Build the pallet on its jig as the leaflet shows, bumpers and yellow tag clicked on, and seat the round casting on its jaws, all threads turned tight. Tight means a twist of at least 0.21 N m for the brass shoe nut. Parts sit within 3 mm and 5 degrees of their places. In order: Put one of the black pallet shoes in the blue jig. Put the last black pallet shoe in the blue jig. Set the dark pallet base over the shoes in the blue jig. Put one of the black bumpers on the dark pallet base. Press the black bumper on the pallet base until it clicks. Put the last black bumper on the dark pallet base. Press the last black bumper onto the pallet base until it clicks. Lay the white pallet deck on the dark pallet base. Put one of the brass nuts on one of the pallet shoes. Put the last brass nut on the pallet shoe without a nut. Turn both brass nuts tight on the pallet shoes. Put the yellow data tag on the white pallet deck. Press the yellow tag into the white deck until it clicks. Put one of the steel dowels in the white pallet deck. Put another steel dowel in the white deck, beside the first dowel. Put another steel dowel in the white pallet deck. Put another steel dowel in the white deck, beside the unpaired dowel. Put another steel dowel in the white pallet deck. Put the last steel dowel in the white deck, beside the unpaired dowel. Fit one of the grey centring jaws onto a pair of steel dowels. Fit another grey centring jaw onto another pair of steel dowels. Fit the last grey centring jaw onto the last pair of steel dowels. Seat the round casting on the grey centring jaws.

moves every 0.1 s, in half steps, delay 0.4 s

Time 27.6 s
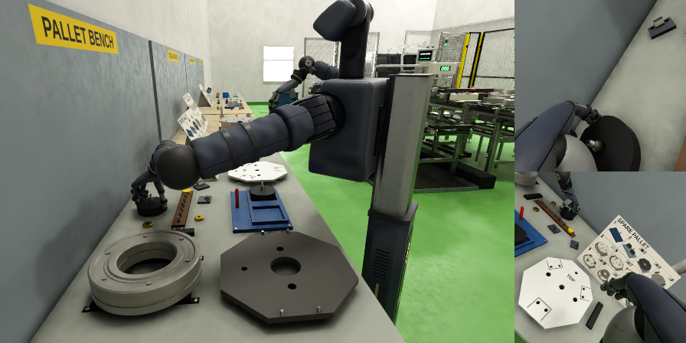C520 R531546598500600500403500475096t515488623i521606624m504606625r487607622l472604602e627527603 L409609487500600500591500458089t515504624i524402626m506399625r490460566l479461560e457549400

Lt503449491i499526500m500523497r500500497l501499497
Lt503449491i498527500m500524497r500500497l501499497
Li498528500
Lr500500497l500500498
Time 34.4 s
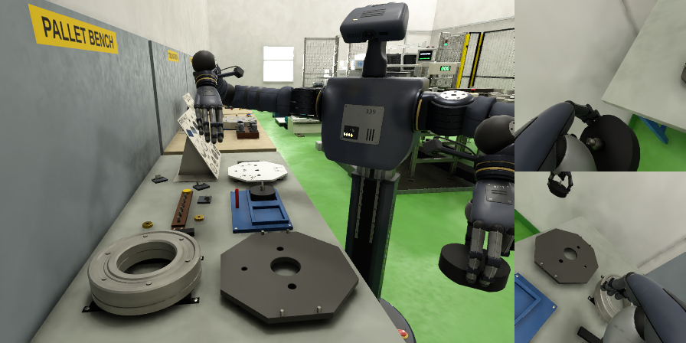C520 R468546467500600500521500402096t515488623i521606624m504606625r487607622l472604602e468527564 L589578359501600500546499589082t515500625i524403625m506403625r490457556l478458551e681535392

hold
R501500502
L497498504
L486498507500502500500
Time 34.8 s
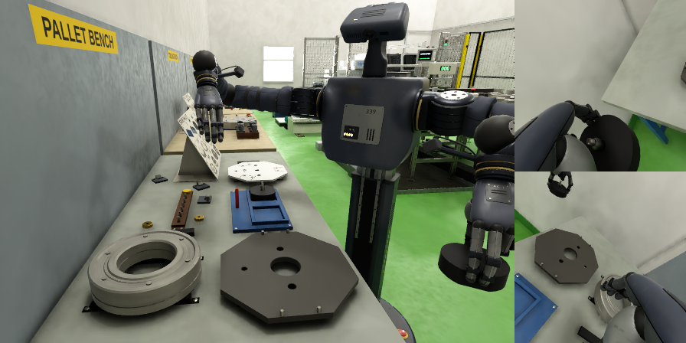C520 R468546468500600500520500402096t515488623i521606624m504606625r487607622l472604602e468527564 L589578360501600500546499589082t516500624i524404625m506403625r490457556l478458551e680535392

L469498514500504500500
L449500524500506500500
L431502536500510500500
L417502548500514500500
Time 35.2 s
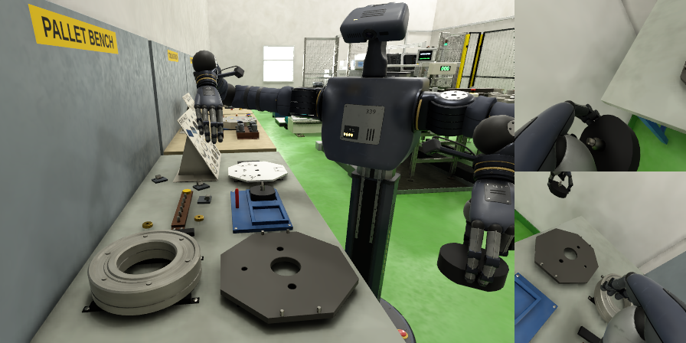C520 R468546468500600500520500402096t515488623i521606624m504606625r487607622l472604602e468527564 L588578360501600500546499589082t516500624i524404625m506403625r490457556l478458551e680535392

L412502555500516500500
L413502562500518500500e415516468
L415502567500520500500e414514473
L420502571500522500500e415514479
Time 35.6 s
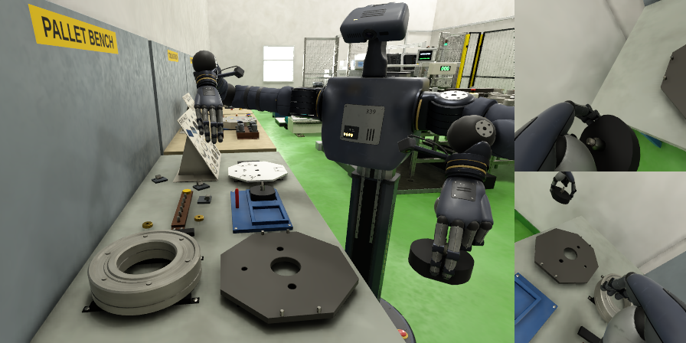C520 R468546468500600500520500402096t515488623i521606624m504606625r487607622l472604602e468527564 L576579366501600500552499586082t516500624i524404625m506403625r490457556l478458551e671539386

L422504575499524503500e414514486
L425504578499524503500e414512491
L429502580500524500500e410510496
R500498500 L431502584500524500500e414512500
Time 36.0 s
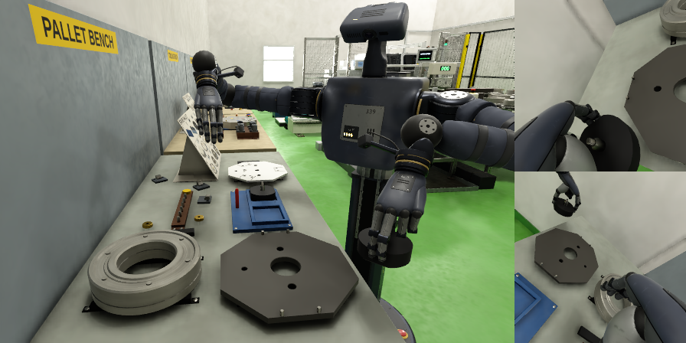C520 R468546468500600500520500402096t515488623i521606624m504606625r487607622l472604602e468526564 L556580380501600501563499577082t516500624i524404625m506403625r490457556l478458551e652543379

L435502586501526502500e413510507
L438504589501526502500e417506510
L440502588500526500500
L441502590500526500500
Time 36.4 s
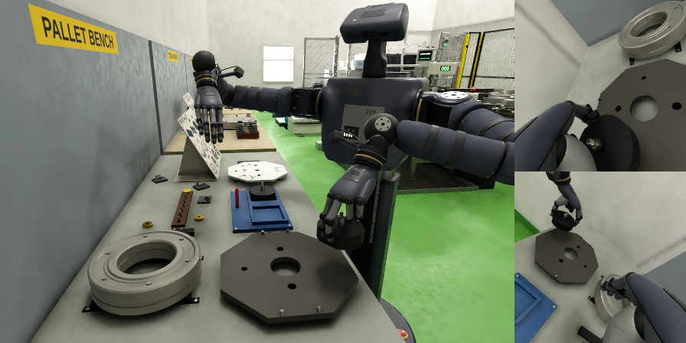C520 R468546468500600500520500402096t515488623i521606624m504606625r487607622l472604602e468527564 L540581397501600500577500564082t516500624i524404625m506403625r490457556l478458551e633546377

L443504593501526502500
L445504594501524502500
L451504596500524500500
L456502597500522500500e422502541
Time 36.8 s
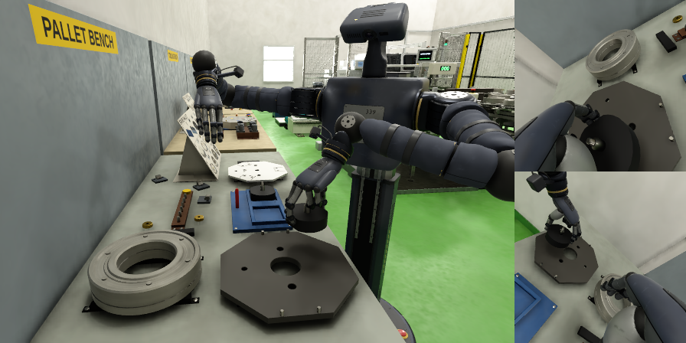C520 R468546468500600500520500402096t515488623i521606624m504606625r487607622l472604602e468527564 L526583416501600500588499548082t516500624i524404625m506403625r490457556l478458551e613547379

L463502601501522502500e427498543
L472504603501520502500e432500547
L481510602501518502500e439506548
L489522596501516502500
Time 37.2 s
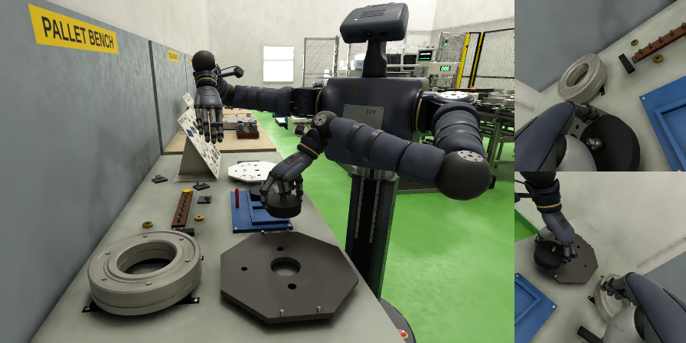C520 R468546468500600500520500402096t515488623i521606624m504606625r487607622l472604602e468527564 L514584437501600500595499531082t516500624i524404625m506403625r490457556l478458551e595550386

L495538581500514500500
L498550556500510500500
L501552531501508502500
L502538512
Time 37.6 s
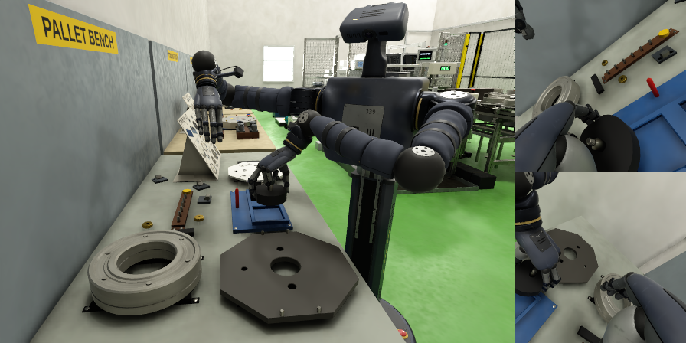C520 R468546468500600500520500402096t515488623i521606624m504606625r487607622l472604602e468526564 L508586459500600500599500516082t516500624i524403625m506403625r490457556l478458551e579550396

L501520502
L502508499
hold
hold
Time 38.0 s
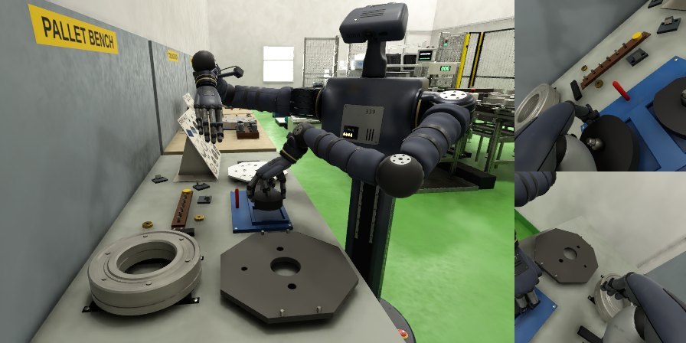C520 R468546468500600500520500402096t515488623i521606624m504606625r487607622l472604602e468527564 L507597470500600500600500509082t516500624i524404625m506403625r490457556l478458551e574556403

L500496500
hold
hold
L500498500499498498500t502451491i498530500
L499502498501498497500
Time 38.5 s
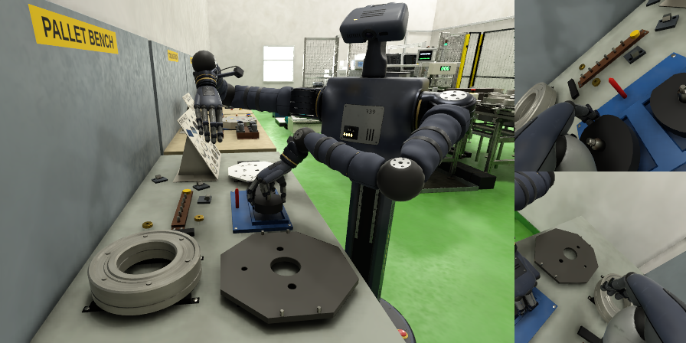C520 R468546468500600500520500402096t515488623i521606624m504606625r487607622l472604602e468527564 L507599470500600500600500509082t516500624i524404625m506403625r490457556l478458551e575558403

L499508498
L501512497502498499500
L502518499
L500522500t502452492i499529500m500523498
L500518500t502454493i499528500
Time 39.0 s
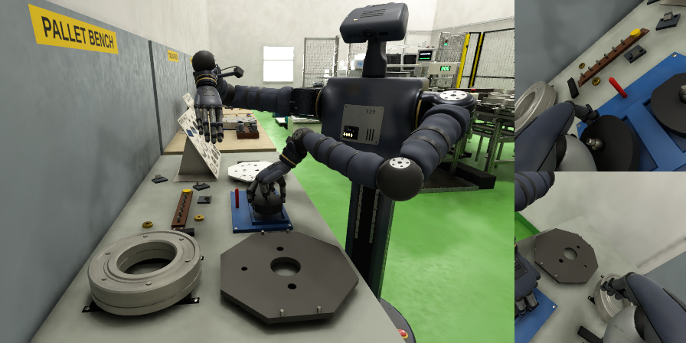C520 R468546468500600500520500402096t515488623i521606624m504606625r487607622l472604602e468527564 L507600470501600500600499510082t516500624i523404625m506403625r490457556l478458551e574558404

L500510500e505514504
L500504500t503452492i498529500
hold
Lt503451492m499524498
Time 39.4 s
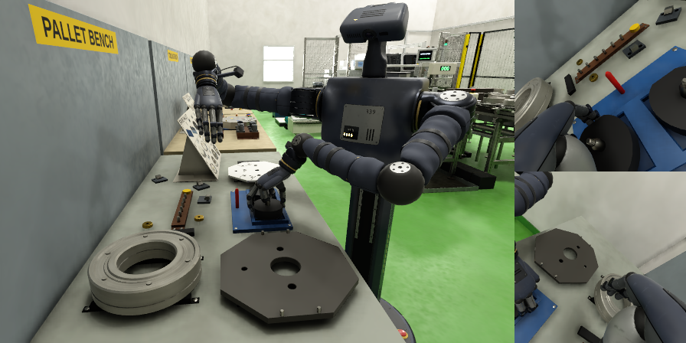C520 R468546468500600500520500402096t515488623i521606624m504606625r487607622l472604602e468527564 L507605470501600501599499511082t515500624i524404625m506403625r490457556l478458551e575561404

hold
L500500500t502462497i498522501m500518499
Lt500487501i500507501m500506500
Lt500501500i500499500m500499500
Lt500502500i500498500m500498500
